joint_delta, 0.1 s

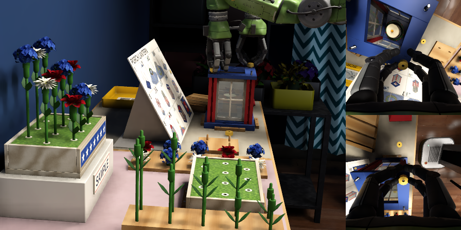R joints -18 -9 77 42 118 145 -41, 504 -78 203, 0 -7 -100, -100 0 0, 0, tips 18 -8 143, 18 7 142, -18 17 146, -18 -18 146. L joints -14 32 34 41 126 143 67, 611 56 203, -7 -2 -100, -32 95 0, 14, tips 19 15 147, 18 -15 147, -18 -18 148, -18 17 148. Torso joints 832. Base. Camera 608 1901 537, 8 -96 -26, -100 -9 3

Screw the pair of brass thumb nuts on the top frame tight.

R500511452542472549754500t500500500i500499499m500487495r500514495 L499490532449512457236499t500500500i500500500m500508497r500492497 T510 B500500500
